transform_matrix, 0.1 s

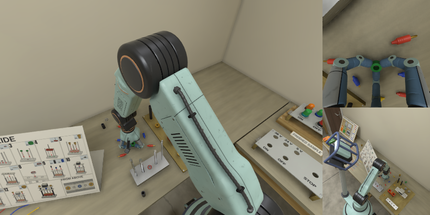R 436 78 -11, -1 -1 -100, 88 48 -1, 19, tips 0 -18 132, 15 9 131, -15 8 131. Base. Camera 38 167 696, 56 -37 -74, -55 -84 0
matrix: -0.479 0.878 -0.009 0.436 0.878 0.479 -0.006 0.078 -0.001 -0.011 -1.000 -0.011; gripper: 0.019; thumb: 0.000 -0.018 0.132; index: 0.015 0.009 0.131; middle: -0.015 0.008 0.131
base: 0.000 0.000 0.000

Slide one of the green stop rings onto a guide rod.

matrix: -0.479 0.878 -0.009 0.436 0.878 0.479 -0.006 0.078 -0.001 -0.011 -1.000 -0.005; gripper: 0.004; thumb: 0.000 -0.013 0.128; index: 0.007 0.005 0.126; middle: -0.007 0.004 0.126
